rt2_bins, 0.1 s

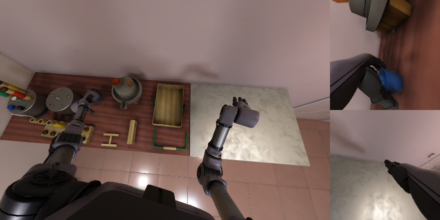R 504 -319 1088, 0 0 -100, 87 -49 0, 29, tips 55 104 74, 30 143 97, 5 154 102, -20 143 101, -44 120 89. L 437 688 863, 20 54 -82, -94 34 0, 89, tips 15 5 124, 25 -99 125, 5 -99 125, -15 -99 122, -39 -97 106. Base. Camera 210 13 1722, 30 8 -95, 26 -97 0

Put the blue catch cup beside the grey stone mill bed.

0 128 128 128 128 128 128 177 128 128 128 128 128 128 128 128 128 128 128 128 128 128 128 128 128 128 128 128 128 30 128 125 128 128 130 128 128 131 128 128 131 128 130 139 131 128 128 128
